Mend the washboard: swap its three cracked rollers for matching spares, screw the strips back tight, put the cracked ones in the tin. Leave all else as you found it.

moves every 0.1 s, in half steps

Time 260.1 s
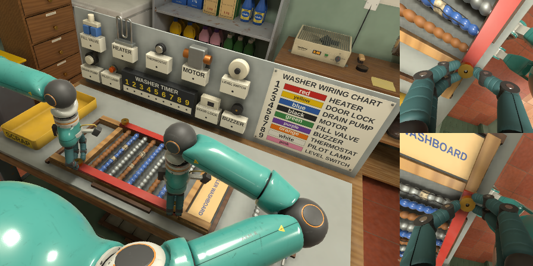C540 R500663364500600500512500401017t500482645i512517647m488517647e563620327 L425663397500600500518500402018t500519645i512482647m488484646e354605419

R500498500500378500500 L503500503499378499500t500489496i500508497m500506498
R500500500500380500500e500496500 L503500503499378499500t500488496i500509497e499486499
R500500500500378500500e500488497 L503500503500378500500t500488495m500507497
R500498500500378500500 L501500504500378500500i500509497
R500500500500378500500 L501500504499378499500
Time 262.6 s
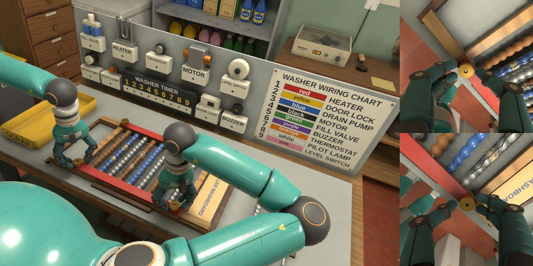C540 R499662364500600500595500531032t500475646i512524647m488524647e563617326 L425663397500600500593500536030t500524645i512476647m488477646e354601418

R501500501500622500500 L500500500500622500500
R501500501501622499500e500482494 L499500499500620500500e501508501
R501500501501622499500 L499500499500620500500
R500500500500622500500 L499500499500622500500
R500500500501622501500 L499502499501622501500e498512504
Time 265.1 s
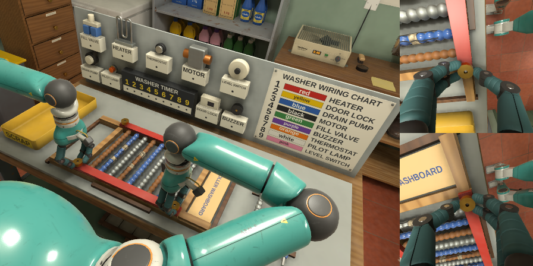C540 R500663364500600500447500415019t500481645i512517647m488517646e562609324 L425663397500600500453500412019t500519645i512483646m488483646e354608419

R500498500500380500500 L501498501500378500500
R500500500500380500500e500506503 L501498501500378500500e500484497
R500500500500378500500 L501500501500378500500
R500498500500378500500 L501498501500378500500
R500500500499380499500 L503498503499378499500e498482494
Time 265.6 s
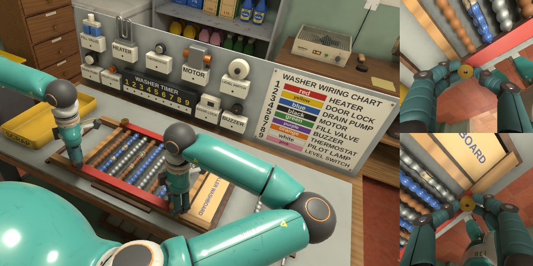C540 R500663364500600500553500415019t500481645i512517647m488517646e563612325 L425663397500600500558500419019t500519645i512483646m488483646e354605419

R500500500499380499500 L500500503500378497500
R500500500500378500500e500506500 L500498503500378500500
R500500500500378500500 L500500503500378500500
R501500499500378500500 L500500503500378500500
R501500499500378500500 L500498503499378499500
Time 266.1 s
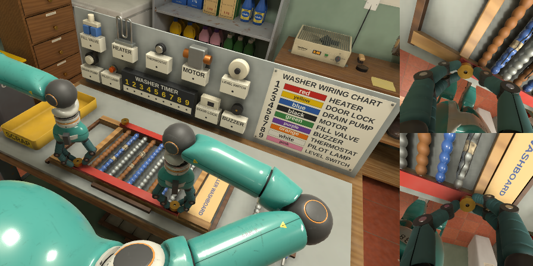C540 R499663363500600500600500499019t500481645i512517647m488517646e563615326 L425663397500600500600500506019t500519645i512483646m488483646e354601418

R501500501499380499500 L500498503499378499500
R501500501499380499500 L499500501500380500500e496486496
R501500501500380500500e501512501 L499500501500380500500
R501498501500378500500 L499498501499378499500
R501500501500378500500 L499500501499378499500
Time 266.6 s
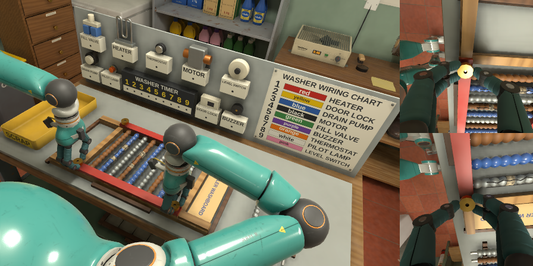C540 R500663363500600500536500593019t500481645i512517647m488517646e563620327 L425663398500600500528500596019t500519645i512483646m488483646e353599417

R501500501499378499500t500510496i500493497m500494498e500510503 L499500501497378500500t500490497i500507498m500506499e499486496
R501500501499380499500t500503499i500498499m500498499 L497498500497378500500t500497499i500502499m500502499
R501500501500396500500t500499500i500501500m500501500 L497498500500394500500t500501500i500499500m500499500
R499498501499478501500t500498500i500502500m500502500 L500498500500476500500t500502500i500498500m500498500
R497496500500566500500t500497500i500503500m500504500 L501496501500568500500t500504500i500497500m500498500
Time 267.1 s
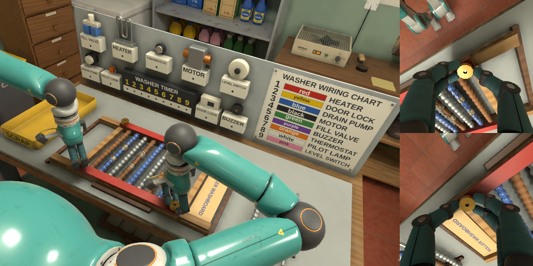C540 R500663363500600500456500590022t500479645i512519647m488518646e563622327 L425663397500600500448500586022t500520645i512481646m488480646e353597416

R497496500500610500500t500496500i500504500m500505500e500478497 L501498501501612501500t500504500i500496500m500497500e503506503
R499500499500620500500i500504500 L500500500501620501500
R500500500500622500500i500503500 L501500499500622500500i500498500
R499500501501622501500i500502500 L501500499500622500500t500501500i500498500m500499500e500508503
R499500501501622501500 L501500499501622501500m500499500
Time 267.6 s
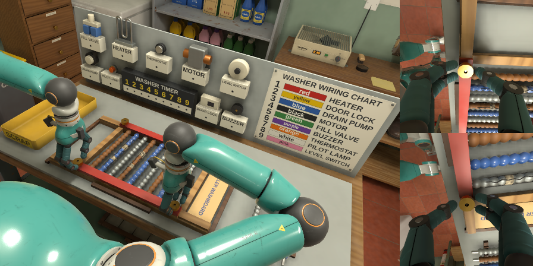C540 R500662364500600500558500582031t500475645i512523647m488523646e563618327 L425663398500600500551500586030t500524645i512477646m488478646e353599417

R500500500500622500500 L501500499503622500500m500499500
R500500500500622500500m500501500e500484497 L501500499500622500500m500499500
R499500501501622499500 L500500500500622500500e501508501
R499500501501622499500 L500500500500622500500
R500498503501620501500 L500500497500620500500
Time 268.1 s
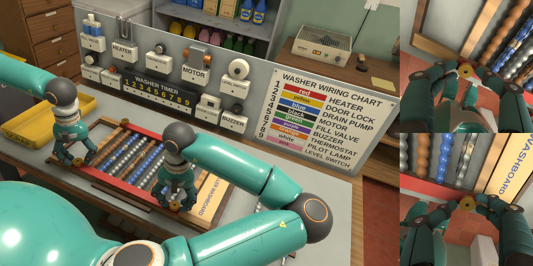C540 R499662364501600500599500484032t500475645i512524647m488524646e563614326 L425662397500600500600500492031t500525646i512476646m488476647e353602418

R501502501501622501500 L500502497501622501500e504514504
R501500501500622500500e499482496 L500500500503622500500
R500500500500622500500 L497498500501622501500
R501498501500622500500 L497498500500622500500
R501502499500620500500 L499504499500620500500
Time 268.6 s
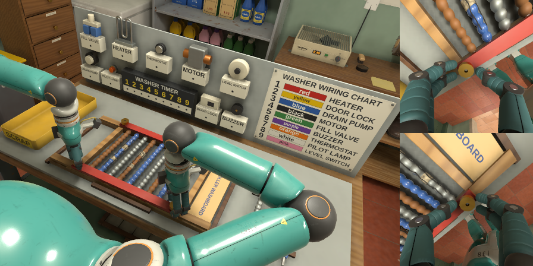C540 R500663364500600500529500404032t500475645i512524647m488524646e562611325 L425662397500600500536500407031t500525646i512476646m488476647e354605419

R503498500503620500500e500498497 L500500500501620501500e500510503
R501500499503622500500e499484493 L500500500501622501500
R501500499500622500500 L499500501501622501500
R500496500500620500500 L499498501500622500500
R500504500500620500500t500504500i500496500m500496500 L499504501499622501500t500496500i500504500m500504500
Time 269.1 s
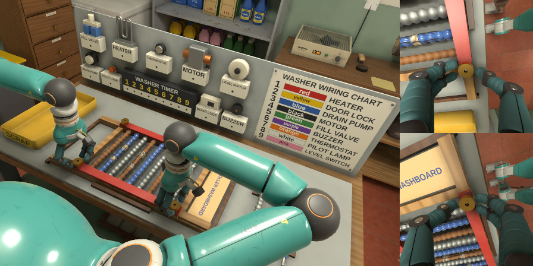C540 R500662364500600500427500432032t500475645i512524647m488524646e562608324 L425663397500600500433500426031t500525646i512476646m488476647e354609419

R501502499501622501500t500505500i500495500e499486493 L500502503500622500500t500495500i500505500m500505500e500512503
R501502499501614501500t500505500i500495500m500496500 L500502500503612500500t500495500
R501502499500572500500t500505500i500495500m500496500 L499502499503572500500t500495500i500505500m500505500
R500502500500528500500t500504500i500495500m500496500 L500502500t500498500i500502500m500502500
Rt500499500i500499500m500496500 L501500501499504501500t500496498i500503499m500503499
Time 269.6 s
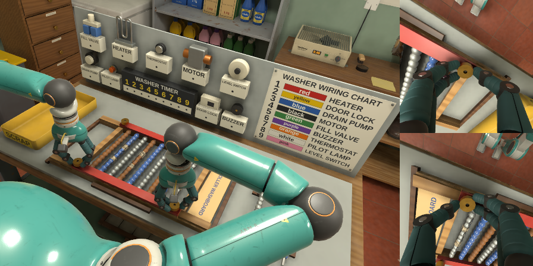C540 R500663364500600500400500502020t500481646i512518647m488519646e562606323 L425663397500600501400500494020t500519646i512481647m488482647e354611420

Rt500503499i500497499m500499500 L500500500t500491496i500506497m500506497
Rt500509497i500494498m500497499 Lt500487495i500509497m500508497
R500500500500490500500t500514495i500490496m500493497 L500500500500492500500
R500500500500450500500t500514495i500490496m500492497 L500500500500450500500m500508498
R499500501500406500500t500509497i500493498m500496499 L500498500499406499500e499488496
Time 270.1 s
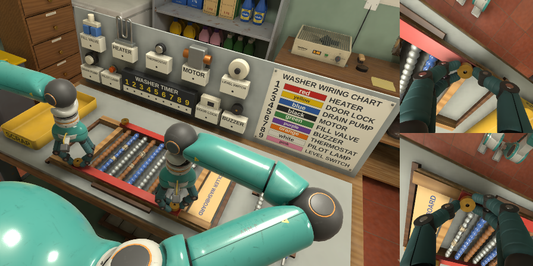C540 R500663364500600500401500487017t500483645i512517646m488517646e563606323 L425663397500600500402500479017t500517645i512483646m488483646e354611420

R499500501499384499500m500496499 L500498500499384499500
R499500501499380499500t500509496i500493498m500495498e500510506 L503500500500378500500i500509497
R499500501500378500500t500511496i500492497m500494498 L503500500500378500500e500484497
R497500500500378500500t500512495i500491497m500493498 L501498501500378500500
R497500500499378499500t500509497i500493498m500496499 L501500501500378500500
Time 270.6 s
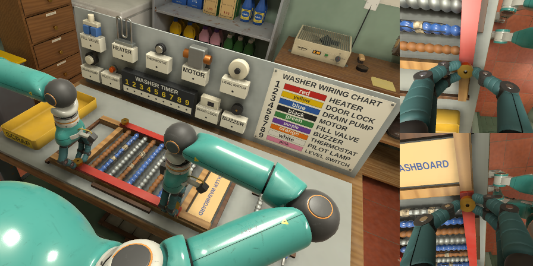C540 R500663364500600500465500406018t500482645i512517646m488517646e563609324 L425663397500600500473500404017t500518645i512483646m488484646e354607419

R497500500499378499500t500510496m500495498 L501500501500378500500e500486497
R499500499497378500500t500511496i500491497m500494498e501506501 L501500501500378497500
R499500499499378501500t500512495m500493497 L501500501500378497500
R499500499500378500500t500511496m500494498 L500500503500378500500
R499500499500380500500t500512495i500490497m500493498 L500500503499378501500
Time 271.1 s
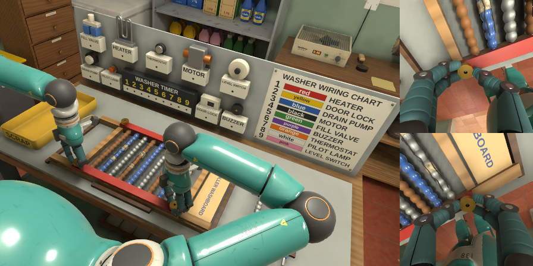C540 R499663364500600500569500428017t500483645i512517646m488517646e563612325 L425663397500600500575500434017t500518645i512483646m488484646e354604418

R501500499499380499500t500510496i500492497m500494498 L500500503500378500500
R501500499499378499500t500512496i500491497e501508501 L500500503500378500500e496484496
R501500499500378500500t500510496i500492497 L500500503499378499500
R501500499500378500500t500512495i500491497 L500498503499378499500
R501500499499378499500m500493498 L499500501500378500500
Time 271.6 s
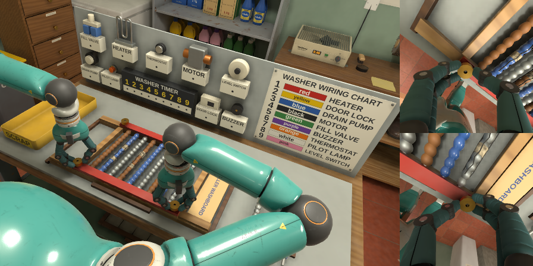C540 R499663363500600500595500531017t500482645i512517646m488517646e563616326 L425663397500600500592500538017t500518645i512483646m488484646e353602418

R501500499499378499500e500510503 L499500501500378500500e499486496
R503500500500378500500 L499500501500380500500
R503500500500380500500 L499500501499380499500
R501500501500380500500 L499500501499378499500e498486494
R501500501499378499500t500509497i500493498m500495499 L499500501499378499500t500491497i500506498m500506498
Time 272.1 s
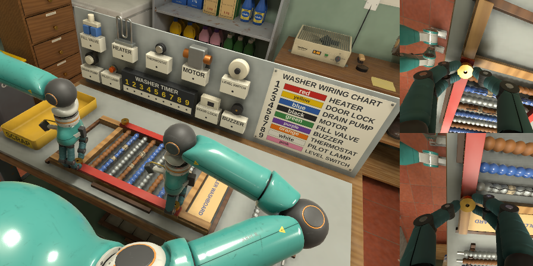C540 R500663363500600500515500599017t500483645i512517646m488517646e563620326 L425663398500600500507500600017t500518645i512483646m488484646e353598417

R501500501499378499500t500503499i500498499m500498499e500514506 L497500500500378500500t500497499i500502499m500502499
R501500501499394499500t500499500i500501500m500501500 L497500500500394500500t500501500i500499500m500499500
R501498501500478500500t500498500i500502500m500502500 L500498500499478501500t500502500i500498500m500498500e499492499
R499496501500566500500t500497500i500503500m500503500 L501496501500568500500t500503500i500497500m500497500
R497498500500612500500t500496500i500504500m500504500 L501498501500612500500t500504500i500496500m500496500
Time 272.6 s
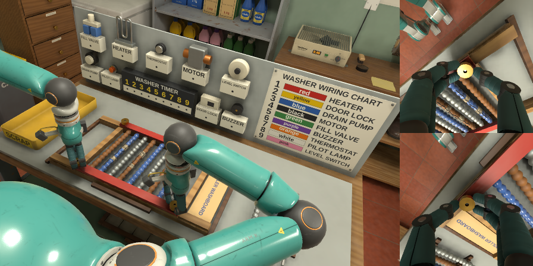C540 R500662363500600500473500596023t500479645i512520647m488519646e563621327 L425662398500600500466500594022t500520645i512480646m488481646e353597416

R497500500501620501500t500495500i500505500m500504500e500480494 L500500500501620501500t500504500i500496500m500495500
R500500500501622501500i500503500m500504500 L501500499501620501500t500503500
R500500500501622501500t500498500 L501500499500622500500t500502500
R499500501500622500500 L501500499500622500500e497508503
R499500501500620500500 L500500500500622500500
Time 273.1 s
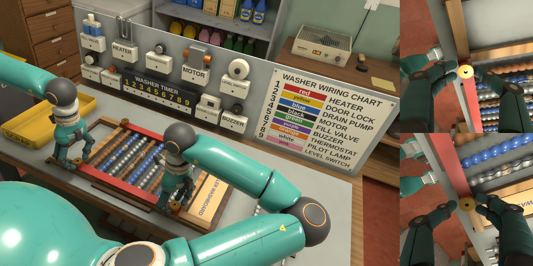C540 R500662363500600500575500566032t500475646i512524647m488524646e563617326 L425662397500600500569500572031t500525645i512477646m488476646e353600417

R499500501501622501500e499482496 L501500499501622501500
R500500500501622501500 L501500499501620501500
R500498500500622500500 L501500499500620500500e500508503
R499500501500622500500 L499500499500622500500
R500500503500622500500 L499500499500622500500
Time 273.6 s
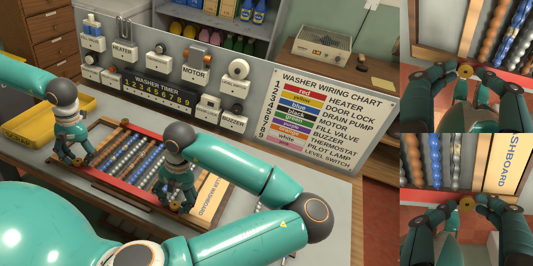C540 R499662364500600500592500462032t500475646i512524647m488524646e563613326 L425662397500600500595500470031t500525645i512476646m488476646e354603418

R501500501500620500500e500484494 L499500499501622501500e498512504
R503500500500620500500 L500500500503622500500
R503500500501622499500 L499500499500622500500
R501500501501622499500 L499500499500622500500e499510501
R500500500503622500500 L499500501500622500500
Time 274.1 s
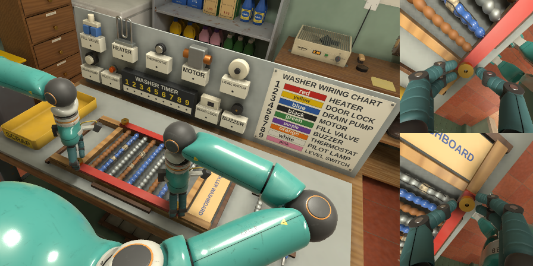C540 R500662364500600500507500400032t500475646i512524647m488524646e562610325 L425662397500600500515500401031t500525645i512476646m488476646e354607419

R500500500501622501500 L499500501501622501500
R501500499500620500500e499486496 L499502501501620501500e503510503
R501500499500622500500 L500500500500620500500
R500500500501622501500t500504500i500496500m500497500 L500500500500622500500t500496500i500503500m500504500
R500502500501622501500t500505500i500495500m500496500 L499502501501622501500t500495500i500504500m500505500e500510503
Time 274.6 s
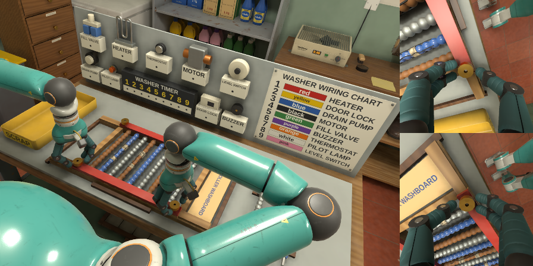C540 R500662364500600500413500450031t500476645i512523647m488523646e562607323 L425662397500600500418500443030t500524645i512477646m488477646e354610420

R501504499500614500500t500505500i500495500e500488494 L500504503501614501500
R500502497500572500500t500505500i500495500m500496500 L499502501500572500500t500495500i500504500m500505500
R500500500500526500500t500502500i500496500m500496500 L500500500500528500500t500500501i500504500m500505500
Rt500499500m500496501 Lt500501500i500504500
R500500500t500502499i500499499m500501500 Lt500495498i500503499m500502499
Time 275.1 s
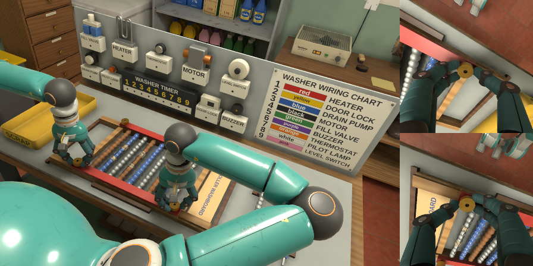C540 R500663364500600500400500503021t500480646i512518647m488519647e562605323 L425663397500600500400500495022t500521646i512481647m488483647e354611420

R500500500500492500500t500508498i500495499m500497499 L500502500500490500500t500489496i500505498m500505498
R500500500500450500500t500513496i500492497m500494497 L499500499500450500500t500485495i500508497m500508497
R499500501500406500500t500514495i500489497m500491497 L501500499499406499500t500487495
R499500501499384499500i500489496m500491497e498508507 L501500499499384499500t500487495i500510497m500509497e499488496
R499500501499378499500t500513495m500491497 L501500499499378499500
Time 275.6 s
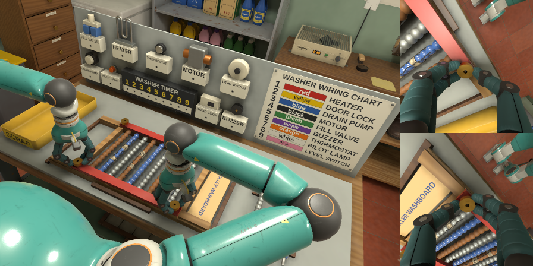C540 R500663364500600500414500448018t500482645i512516647m488518646e562607323 L425663397500600500419500441018t500518645i512482646m488483646e354610420

R499500501500378500500 L503500500500378500500
R499500501500380500500 L503500500500378500500e500484500
R499500501500378500500 L503500500500378500500
R497500500499378499500 L503500500499378499500
R499500499499378499500e500508506 L503500503499378499500e502486496
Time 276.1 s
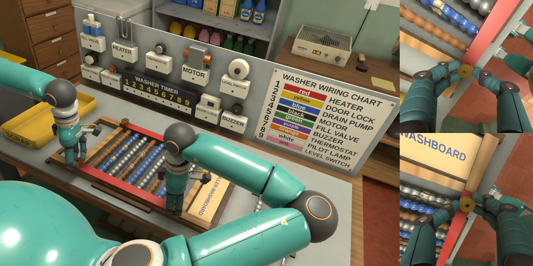C540 R500663364500600500509500400018t500482645i512516647m488518646e563611325 L425663397500600500517500402018t500518645i512482646m488484646e354607419

R499500499497378500500 L503500503501378499500
R499500499499380501500 L503498503501378499500
R500500500499380501500e501512501 L501500504499378499500
R500500500500378500500 L501500504499378499500
R500500500500378500500 L501500504500378500500e499482496
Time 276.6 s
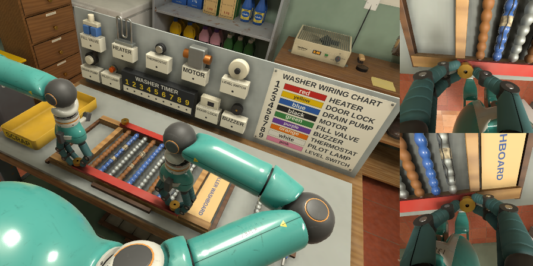C540 R499663364500600500593500464018t500482645i512516647m488518646e563614325 L425663397500600500596500472018t500518645i512482646m488484646e354604418

R501500499500378500500e499508501 L500500506500378500500
R501500499499378499500 L498500504500378500500
R500500500499378499500 L498500504500378500500
R501500499500380500500 L498500504499378499500
R501500499500380500500e501508499 L497500503499378499500
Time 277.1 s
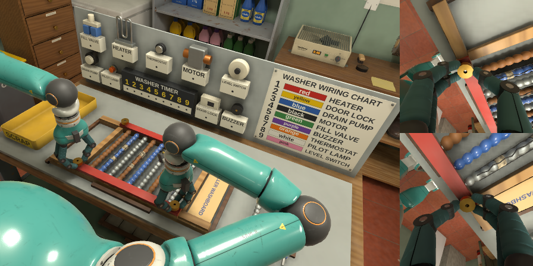C540 R500663363500600500573500568018t500482645i512516647m488518646e563617326 L426663397500600500567500574018t500518645i512482646m488484646e354601417

R501500501500378500500 L497500503500378500500e499488496
R501500501499378499500 L496500501499378501500
R501500501500378500500t500510497i500492498m500493498 L496500501499378501500t500490497i500507498m500506498e498484494
R501500501500378500500t500503499i500497499m500498499 L496500501499378499500t500497499i500502499m500502499
R501500501500396500500t500499500i500501500m500501500 L497500500500394500500t500501500i500499500m500499500
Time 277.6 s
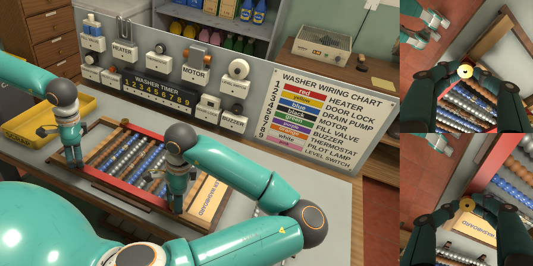C540 R500663363500600500471500596019t500481646i512517647m488518646e563621327 L425663398500600500463500593019t500519645i512482646m488483646e353597416

R500498500500478500500t500498500i500502500m500502500 L497498500500476500500t500502500i500498500m500498500
R500496500500566500500t500497500i500503500m500503500e499486499 L500496500500566500500t500503500i500497500m500497500
R497498500500612500500t500496500i500504500m500504500 L500498500500612500500t500504500i500496500m500496500
R497498500500620500500i500505500m500504500 L500500500501620501500e503506503
R500500500500622500500 L503500500501622501500
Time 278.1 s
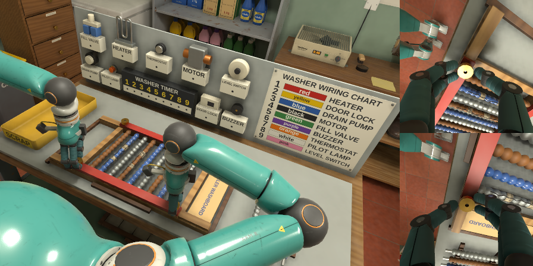C540 R500662363500600500518500598028t500476646i512521647m488522646e563619327 L425662398500600500508500600028t500523646i512477646m488479646e353599417

R500500500500622500500e502478493 L503500500501622501500t500501500m500498500
R499502501500622500500 L501500499500622500500t500501500
R499500501503620500500 L501500499500622500500
R499500501501620501500 L500500500500622500500m500499500e500512503
R500500500500622500500 L500500500501620501500
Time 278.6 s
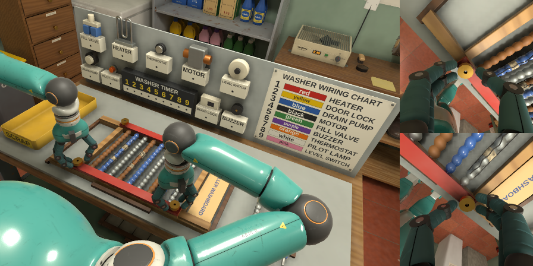C540 R499662364500600500596500527031t500476646i512524647m488524646e563615326 L425662398500600500593500536031t500525646i512476646m488477646e354602418

R500500500500622500500e499484499 L500500497503620500500e503508503
R500498503501622499500 L500500497500622500500
R500500503503622500500 L499500499500622500500e496508501
R501502501501622501500 L499500499500622500500
R503500500500622500500e500484494 L499500499501622501500
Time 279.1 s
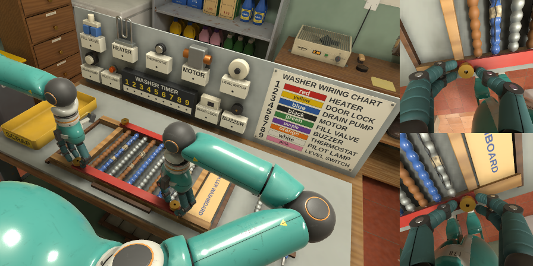C540 R500662364500600500567500425031t500476646i512524647m488524646e563612325 L425662397500600500573500432031t500525646i512476646m488476647e354604418

R503498500500622500500 L499500499501622501500
R500500500501620501500 L499500501500622500500e501512501
R500500500501620501500 L499502501500622500500
R500500500500622500500 L500500500500620500500
R500500500500622500500e497486497 L500500500501620501500e500506503
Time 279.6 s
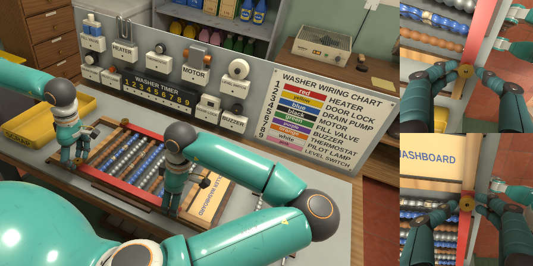C540 R500662364500600500462500407031t500476646i512524647m488524646e562608324 L425662397500600500471500404031t500525646i512476646m488476647e354608419

R501500499500622500500 L499500501501622501500
R501500499500622500500t500505500i500495500m500496501 L499500501501622501500t500495500i500504500m500504500
R501502499500622500500t500506500i500494500 L500502500500622500500i500505500m500505500
R500504500500612500500t500506500i500494500m500495500e499488496 L500504503500614500500t500495500e499514501
R500502500500572500500t500505500i500495500m500494500 L499504501500572500500t500495500i500505500m500505500
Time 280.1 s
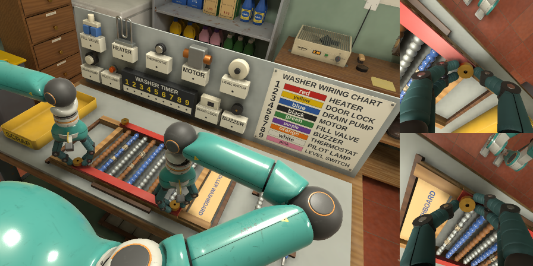C540 R500663364500600500402500482023t500480646i512519647m488521647e562605323 L425663397500600500404500473024t500521646i512480646m488480647e354612420

Rt500504499i500497499m500497499 L500500500500526500500i500505500m500505500
R500500500500504500500t500509496i500494497m500495498 Lt500496498i500503499m500502499
Rt500510496i500493497m500495498 L500500500500500500500t500492497i500505498m500505498
R499500499500492500500i500492497m500495498 L500500500500492500500t500488495i500507497m500507497
R499500499500450500500t500510496i500491497m500494498 L500500500500450500500
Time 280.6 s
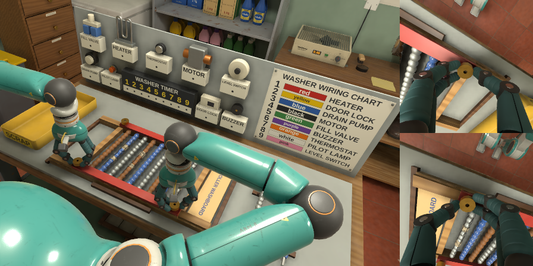C540 R500663364500600500400500501019t500482646i512518647m488517646e562605323 L425663397500600500400500492019t500518645i512482646m488482646e354612420

R499500501500406500500 L501500499500406500500t500488495i500509497m500509497
R499500501500384500500t500512496i500490497m500493498 L501498499500384500500m500508498e500480497
R499498501500380500500t500513495i500489497 L501498499499380499500t500489496i500508497m500506498
R500498500500378500500t500512496i500490497e499504501 L501498499499378499500t500488496m500507498
R499500501499378499500t500510497i500492498m500495499 L503498500500378500500t500487495i500509497m500508497
